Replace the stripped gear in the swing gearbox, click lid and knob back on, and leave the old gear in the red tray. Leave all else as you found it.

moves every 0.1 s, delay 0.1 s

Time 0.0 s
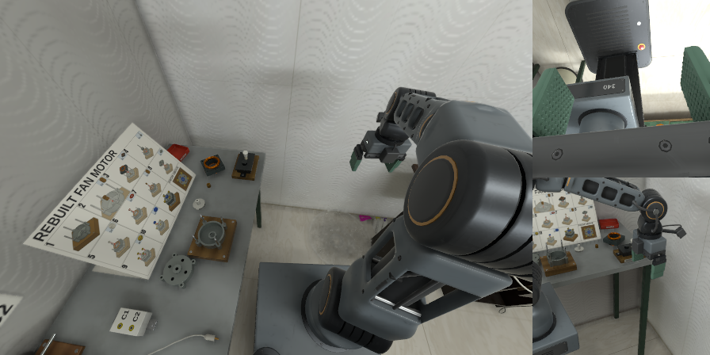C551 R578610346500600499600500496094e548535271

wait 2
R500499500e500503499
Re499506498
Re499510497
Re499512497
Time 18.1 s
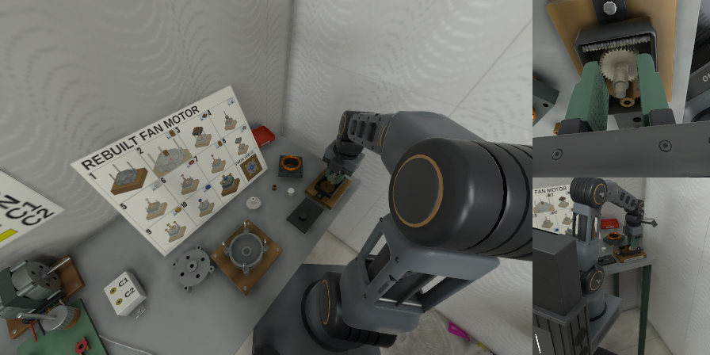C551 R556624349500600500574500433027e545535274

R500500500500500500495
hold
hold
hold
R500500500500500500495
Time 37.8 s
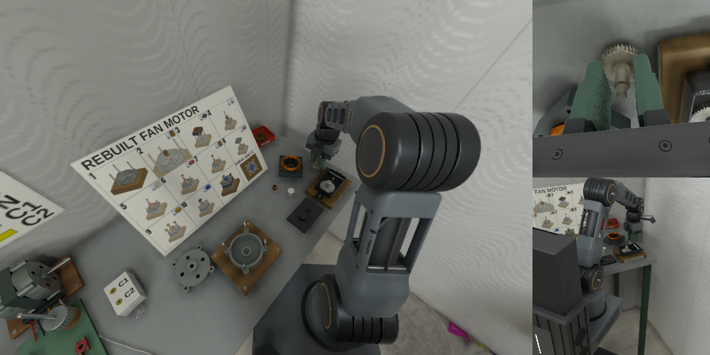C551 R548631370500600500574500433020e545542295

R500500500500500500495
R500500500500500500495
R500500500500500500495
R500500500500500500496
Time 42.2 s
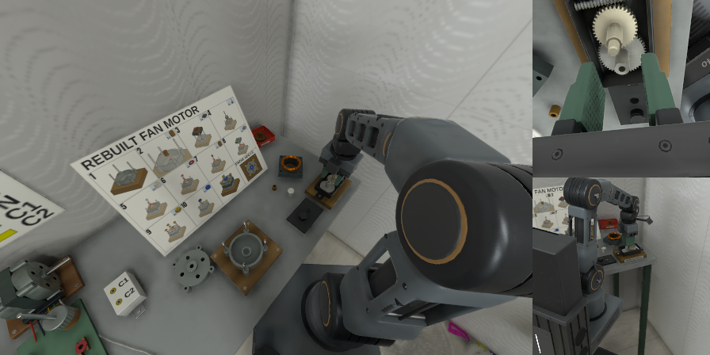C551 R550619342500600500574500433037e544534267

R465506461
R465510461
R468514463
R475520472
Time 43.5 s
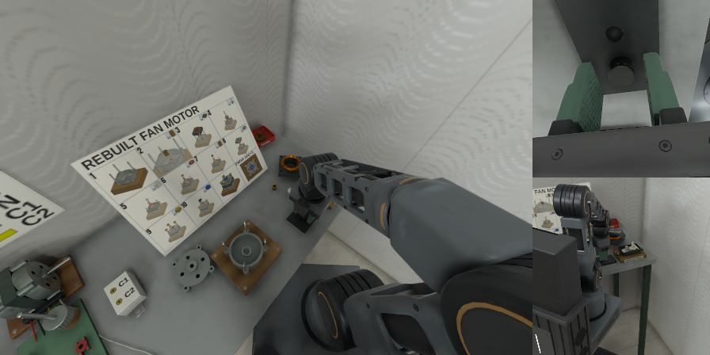C551 R530631319500600500574500433038e546535249

R501511501
R500507500
hold
hold
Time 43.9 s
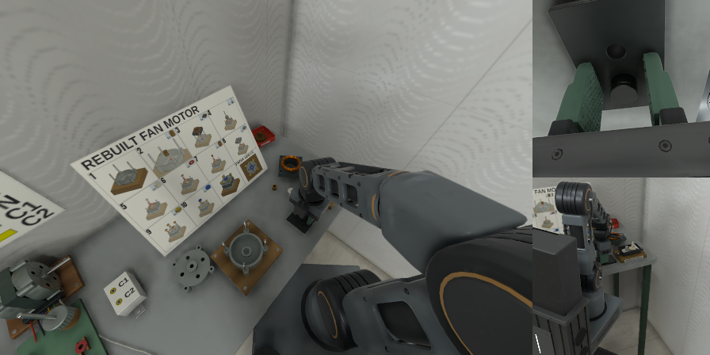C551 R530635320500600500574500433038e545534253

R500500500500499500462
hold
hold
hold
hold
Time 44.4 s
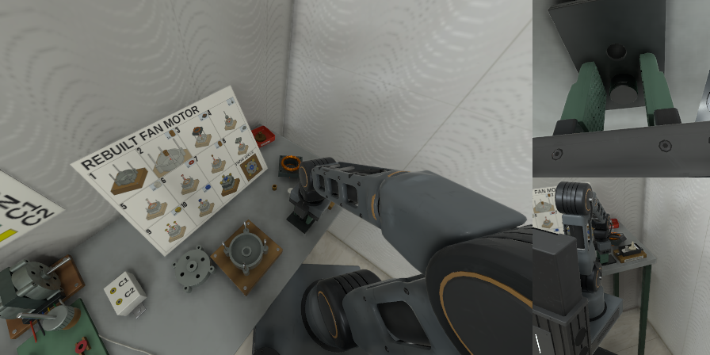C551 R530635320500600500575500434028e545534253

hold
hold
hold
R501487501
R503473503
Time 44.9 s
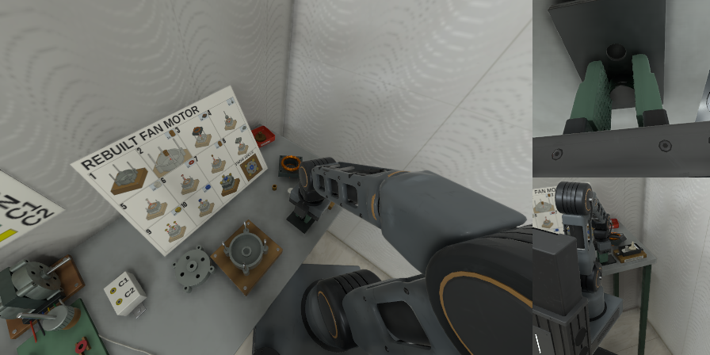C551 R530635320500600500575500434021e545534253

R510464510
R517462519
R524468527
R529476533
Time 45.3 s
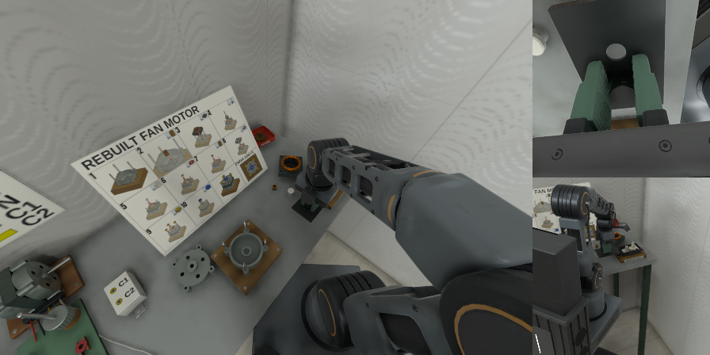C551 R534621324500600500575500434021e545535248

R532485536500500499500
R532492536
R527500530
R520506522
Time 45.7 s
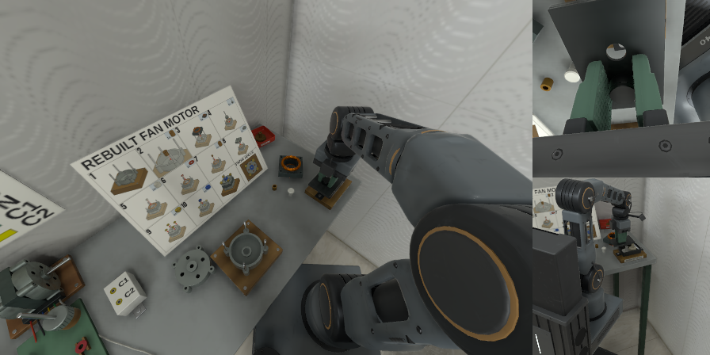C551 R547613339500600500575500434021e543534259

R510506512
hold
hold
R500500500
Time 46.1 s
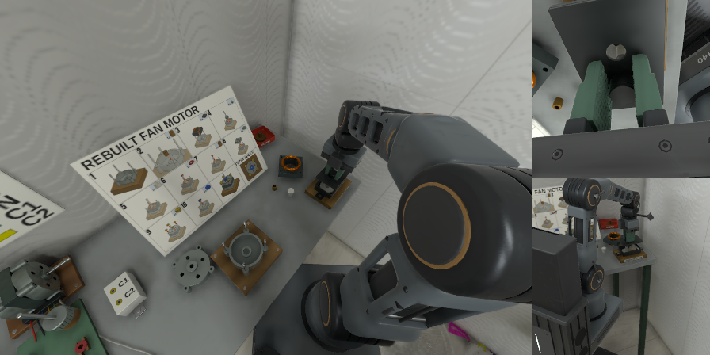C551 R552615345500600500575500434021e544534266

R500501500
R500504500
R500507500
R500509500
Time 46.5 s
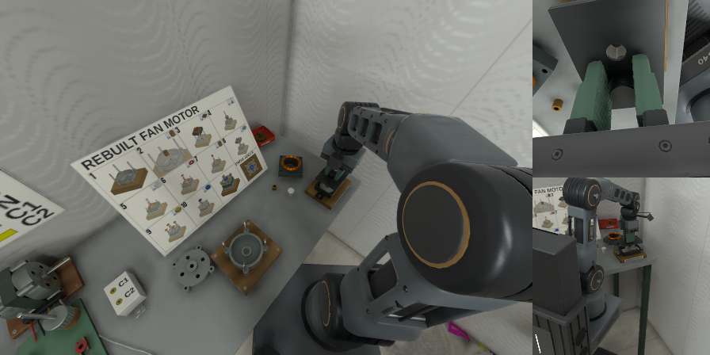C551 R552616345500600500575500434021e544534266

R500510500
R500511500
R500513500
R500513500
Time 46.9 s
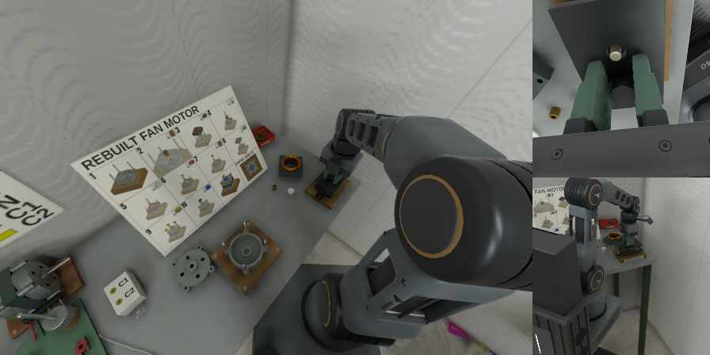C551 R552621345500600500575500434021e544534268

R500512500
R500507500
hold
hold
